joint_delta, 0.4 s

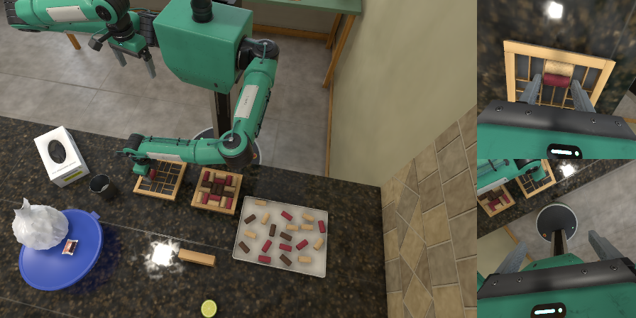R joints 122 34 -75 119 -49 103 -80, 355 -101 435, 0 0 -100, -10 -99 0, 110. L joints 87 9 -103 91 86 -76 2, 540 -66 37, 2 -1 -100, -99 -16 -2, 54. Torso joints 712. Base. Camera 886 453 1049, -47 -17 -87, -36 93 0

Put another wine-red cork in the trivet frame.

L510506509508508490499499 B500500500
